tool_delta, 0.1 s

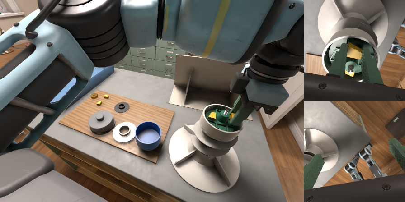R 425 165 75, 0 100 0, 54 0 -84, 110. L 220 244 210, -1 100 0, -37 0 -93, 23. Base. Head 23 42. Camera 473, 0 67 74, 100 0 0

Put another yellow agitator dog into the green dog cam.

L500500502500500500494 B500500500
